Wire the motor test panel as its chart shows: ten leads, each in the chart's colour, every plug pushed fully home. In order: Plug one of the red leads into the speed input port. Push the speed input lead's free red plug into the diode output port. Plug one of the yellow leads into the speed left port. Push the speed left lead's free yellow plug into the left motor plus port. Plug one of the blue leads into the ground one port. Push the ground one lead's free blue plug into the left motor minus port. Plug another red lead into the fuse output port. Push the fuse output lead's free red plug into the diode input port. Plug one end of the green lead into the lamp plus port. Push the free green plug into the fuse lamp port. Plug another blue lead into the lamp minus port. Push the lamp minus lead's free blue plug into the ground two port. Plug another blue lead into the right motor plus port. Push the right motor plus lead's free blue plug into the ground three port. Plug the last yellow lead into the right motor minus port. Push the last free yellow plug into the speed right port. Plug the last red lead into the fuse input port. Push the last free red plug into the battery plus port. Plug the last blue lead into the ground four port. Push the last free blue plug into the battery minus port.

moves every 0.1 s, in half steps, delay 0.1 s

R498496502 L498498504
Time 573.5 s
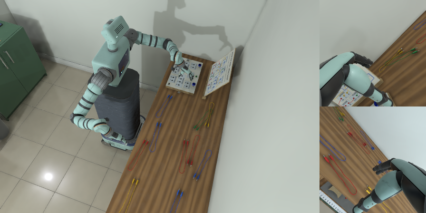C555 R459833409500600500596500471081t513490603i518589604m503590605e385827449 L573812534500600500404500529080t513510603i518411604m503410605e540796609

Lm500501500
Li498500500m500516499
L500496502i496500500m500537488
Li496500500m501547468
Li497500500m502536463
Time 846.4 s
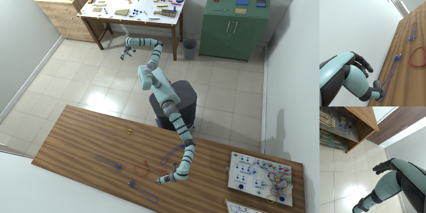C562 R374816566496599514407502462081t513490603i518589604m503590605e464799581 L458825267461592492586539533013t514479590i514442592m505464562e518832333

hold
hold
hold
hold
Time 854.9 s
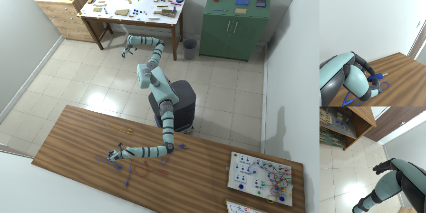C562 R376815570496599514406501465081t513490603i518589604m503590605e466799583 L367802315433553552561500579002t514473591i516455593m505462552e479812322

L456448571507506511500
L469462550505504507500
L484478528503502504500
L497490510
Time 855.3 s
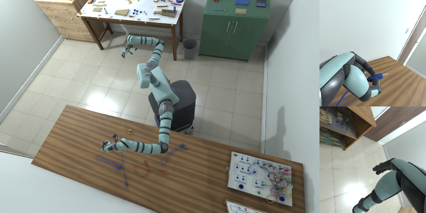C562 R376815570496599514406501465081t513490603i518589604m503590605e466799583 L358793329432547557564500577002t514473591i516455593m505462552e468811322

Lt503479487i505521482
Lt503483490i504518486m500500499
Lt502487493i503514490
Lt502488494
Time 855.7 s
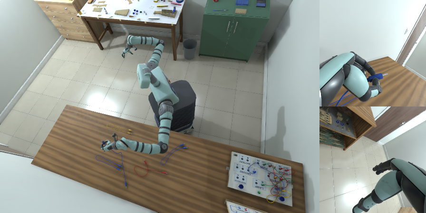C562 R377815570496599514406501465081t513490603i518589604m503590605e466799583 L358792329432546557564500577002t514473591i516455593m505462552e467811323

hold
L504498501
hold
hold
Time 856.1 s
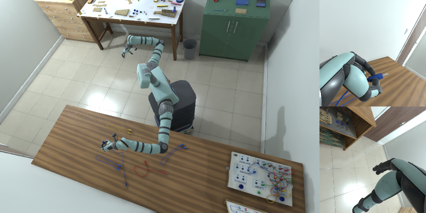C562 R376815570496599514406501465081t513490603i518589604m503590605e466799583 L358792329432546557564500577002t514474591i516456593m505462552e467811323

hold
hold
B498500505
B495501516
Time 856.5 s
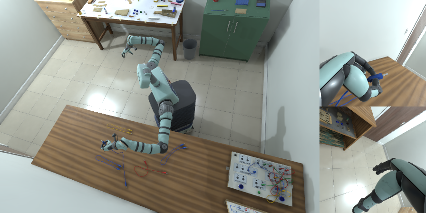C562 R376815570496599514406501465081t513490603i518589604m503590605e466799583 L358792329432546557564500577002t514474591i516456593m505462552e467811323

B491503529
B487504540
B484504551
B481505560
